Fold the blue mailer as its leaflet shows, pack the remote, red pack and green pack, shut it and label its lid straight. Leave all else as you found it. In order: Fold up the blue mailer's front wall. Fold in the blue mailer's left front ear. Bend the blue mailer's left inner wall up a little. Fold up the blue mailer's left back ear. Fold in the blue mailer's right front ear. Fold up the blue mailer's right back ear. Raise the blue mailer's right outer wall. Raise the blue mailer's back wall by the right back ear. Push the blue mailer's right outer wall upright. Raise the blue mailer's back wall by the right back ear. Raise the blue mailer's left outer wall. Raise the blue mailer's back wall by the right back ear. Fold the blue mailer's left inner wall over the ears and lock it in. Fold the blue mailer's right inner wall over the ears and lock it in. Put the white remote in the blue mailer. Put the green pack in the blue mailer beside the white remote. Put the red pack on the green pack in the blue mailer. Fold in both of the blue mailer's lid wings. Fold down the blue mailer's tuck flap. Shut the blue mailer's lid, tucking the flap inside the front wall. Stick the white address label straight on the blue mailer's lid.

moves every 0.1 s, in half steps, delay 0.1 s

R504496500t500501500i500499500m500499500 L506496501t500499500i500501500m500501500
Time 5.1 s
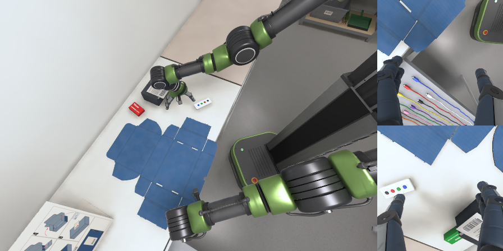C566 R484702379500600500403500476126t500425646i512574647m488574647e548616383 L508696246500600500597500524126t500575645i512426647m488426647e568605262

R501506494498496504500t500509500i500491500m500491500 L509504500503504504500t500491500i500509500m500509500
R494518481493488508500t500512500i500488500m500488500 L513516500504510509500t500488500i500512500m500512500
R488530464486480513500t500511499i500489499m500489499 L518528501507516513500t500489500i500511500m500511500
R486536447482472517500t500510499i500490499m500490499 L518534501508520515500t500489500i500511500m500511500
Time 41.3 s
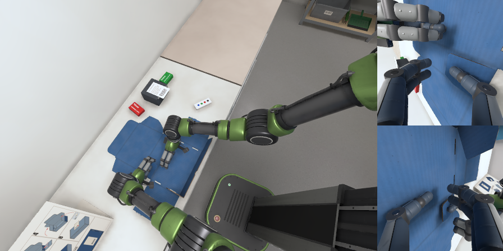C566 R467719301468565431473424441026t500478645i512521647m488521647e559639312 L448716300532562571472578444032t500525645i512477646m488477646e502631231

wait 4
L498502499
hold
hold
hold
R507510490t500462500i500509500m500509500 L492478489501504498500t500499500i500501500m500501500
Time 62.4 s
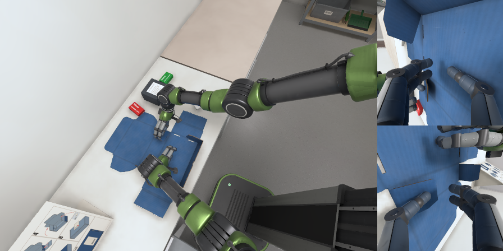C566 R457714336464563431475422442033t500474646i512524646m488524646e541624331 L473719314532566568471575441026t500521645i512478647m488479647e518638232

R497510494
hold
Rt500501500
hold
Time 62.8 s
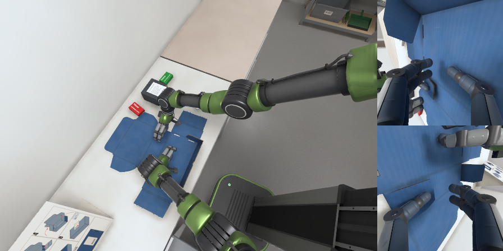C566 R457716335463563432475423442032t500474645i512524646m488524646e540624331 L473719314532566568471575441026t500521645i512478647m488479647e518638232

hold
hold
hold
hold
Rt500499500
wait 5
R500502500 L509524496
R503502490t500499501 L511524488
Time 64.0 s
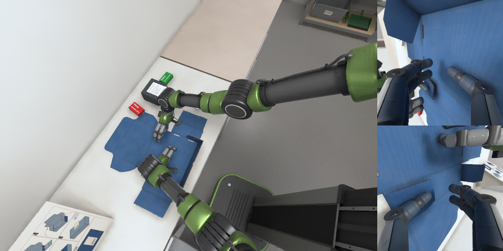C566 R457716335463563432475423442031t500475645i512524646m488524646e540624330 L473719314532566568471575441026t500521645i512478647m488479647e518638232

R506502481500502500500 L515524476501502498500
R509500471 L516524466
R509500466 L519524456t500533503
R511498463 L520524451499502497500
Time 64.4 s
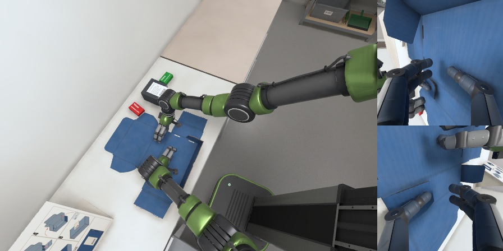C566 R458716333463563432475423442032t500475646i512524646m488524646e543627328 L473719313532565568470576442025t500521645i512478647m488479647e519639230

R509498462500502500500 L520522450
R509500462 L520522451
R508500464500502500500 L519522453498502495500
R509500466 L519524453
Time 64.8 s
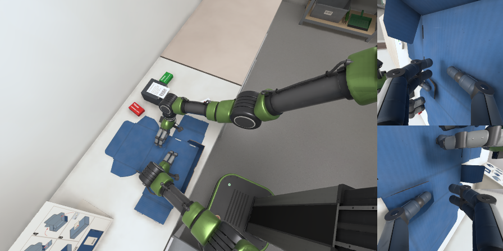C566 R459716327462563433474423442032t500475646i512524646m488524646e548631324 L475719307533565568469576442025t500521645i512478647m488479647e523641226

R509500466499502502500t500500499 L518524455499504497500
R506500476 L517524464
hold
R501500494 L512522482497500496500
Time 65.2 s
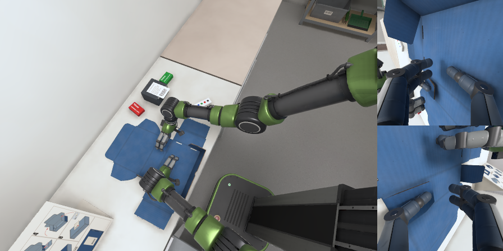C566 R460716322461563433474423442031t500475645i512524646m488524646e552634321 L476719302533565568469576443025t500521645i512478647m488479647e526642222

hold
Lt500534503
hold
Rt500499501
hold
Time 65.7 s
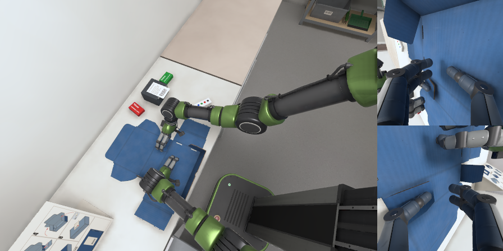C566 R460716322461563433474422442031t500475645i512524646m488524646e552635320 L476719302533565568469576443025t500521645i512478647m488479647e526643222

R499500497
R498500495
hold
hold
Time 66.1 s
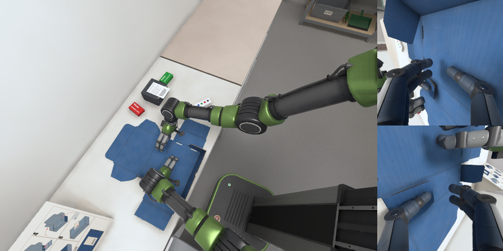C566 R460716322461563433474422442032t500475646i512524646m488524646e552635320 L476719301533565568469576443025t500521645i512478647m488479647e526643222

hold
hold
R502478517499498497500 L510522494
R508458536496496495500 L510522499
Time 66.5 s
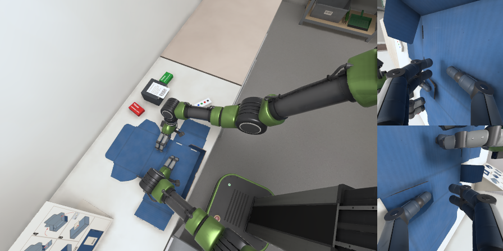C566 R460716321461563433474422442032t500475646i512524646m488524646e552635320 L476719301533565568469576443025t500521645i512478647m488479647e526643222

R518446562494494494500
R530452582493494496500
R542468598496494498500
R555486609
